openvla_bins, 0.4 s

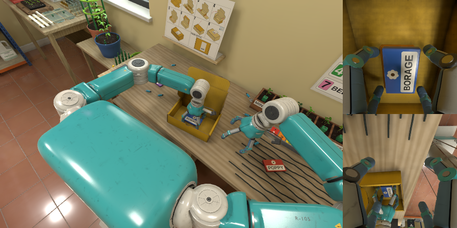R 261 88 659, -24 46 86, -96 0 -27, 106, tips 0 -60 123, 60 0 123, 0 60 123, -60 0 123. L 116 27 876, -3 62 79, 24 77 -59, 96, tips 0 57 123, 52 0 124, 0 -52 123, -54 0 123. Base. Camera 733, 3 -61 -79

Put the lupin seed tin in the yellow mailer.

128 128 128 128 128 128 214 128 128 128 128 128 128 128 128 128 128 128 128 128 128 128 128 128 128 249 128 130 128 130 128 128 128 126 128 125 128 128 128 128 128
